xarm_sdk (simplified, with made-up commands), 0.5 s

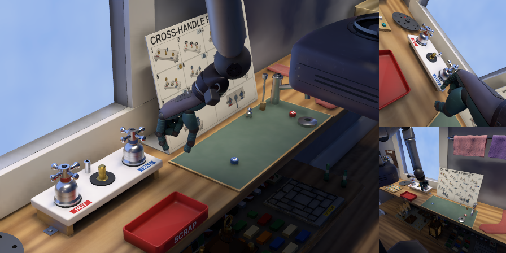R 446 129 103, 1 -1 -100, 80 60 0, 19, tips 15 23 125, 15 71 126, 6 43 74, -10 40 66, -21 39 60. Base. Camera -370 872 734, 64 -61 -47, -69 -73 1
arm.set_servo_cartesian([446.0, 128.8, 102.7, 179.7, 0.9, 127.0])
arm.set_gripper_position(170)
arm.move_thumb(15.2, 23.0, 124.5)
arm.move_index(15.3, 70.9, 125.8)
arm.move_middle(6.2, 43.4, 74.0)
arm.move_ring(-9.8, 40.2, 66.3)
arm.move_little(-21.0, 39.2, 59.7)
base.move(0.0, 0.0, 0.0)

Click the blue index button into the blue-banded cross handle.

arm.set_servo_cartesian([421.6, 8.9, 66.3, 180.0, 0.4, 119.8])
arm.set_gripper_position(168)
arm.move_thumb(15.3, 23.1, 124.5)
arm.move_index(15.2, 71.0, 125.8)
arm.move_middle(6.0, 43.3, 73.9)
arm.move_ring(-9.8, 40.4, 66.1)
arm.move_little(-21.5, 39.1, 59.2)
base.move(0.0, -0.1, 0.0)
